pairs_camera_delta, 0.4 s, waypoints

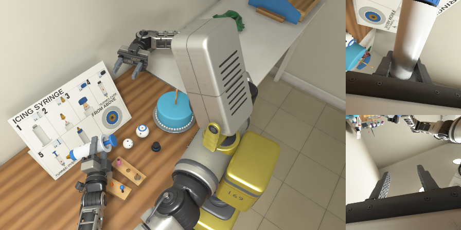R -169 -147 966, -26 73 -64, 96 25 -11, 60. L -259 100 975, -9 -80 59, -39 -51 -76, 44. Base. Camera 1915, 6 -61 -79

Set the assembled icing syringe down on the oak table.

R: position x=-1 y=+1 z=+1 rotation rx=+0.0 ry=+0.0 rz=-0.1 | L: position x=-47 y=+72 z=-19 rotation rx=-7.3 ry=-38.6 rz=+25.1 grip=-10 | base forward=+0 left=+0 turn_left=+0.0
